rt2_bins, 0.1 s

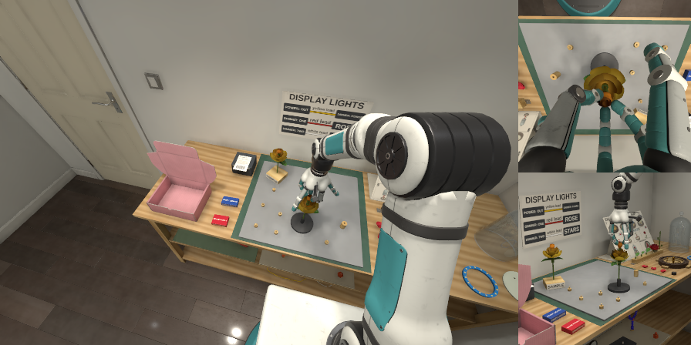R 546 121 241, 0 1 -100, 81 58 1, 19, tips 0 -17 147, 89 -29 145, 11 15 146, -9 15 147, -100 -33 140. Base. Camera 18 206 937, 64 16 -75, 24 -97 0

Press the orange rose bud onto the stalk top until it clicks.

0 128 128 125 128 128 128 248 128 128 128 128 128 128 128 128 128 128 128 128 128 128 128 128 128 128
